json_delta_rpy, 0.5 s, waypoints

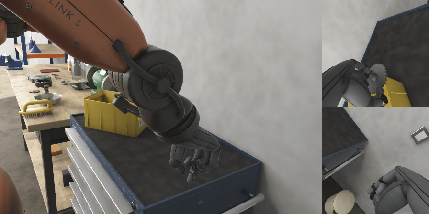R 432 -297 202, 0 0 -100, 100 2 0, 0, tips 17 37 67, 15 40 104, 5 37 62, -8 34 56. L 588 239 154, -10 5 -99, -88 47 12, 10, tips 14 -24 90, 15 -54 92, 5 -38 53, -8 -36 47. Camera 181 -562 455, 53 78 -34, 84 -54 6

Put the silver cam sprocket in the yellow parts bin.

{"right": {"position": {"x": 0.0, "y": -0.2, "z": 0.0}, "thumb": {"thumb_x": 0.0, "thumb_y": 0.1, "thumb_z": 0.1}, "index": {"index_x": -0.3, "index_y": 0.6, "index_z": 0.5}, "middle": {"middle_x": 0.0, "middle_y": -0.3, "middle_z": 0.0}, "ring": {"ring_x": 0.0, "ring_y": 0.0, "ring_z": -0.1}}, "left": {"position": {"x": 18.6, "y": 65.2, "z": -0.4}, "rotation": {"roll": 1.1, "pitch": 1.4, "yaw": 0.0}, "grip": 0.00, "thumb": {"thumb_x": 1.8, "thumb_y": -11.0, "thumb_z": -5.0}, "index": {"index_x": 2.0, "index_y": 10.9, "index_z": -6.0}, "middle": {"middle_x": 0.0, "middle_y": 0.0, "middle_z": -0.1}, "ring": {"ring_x": 0.0, "ring_y": 0.0, "ring_z": -0.1}}}
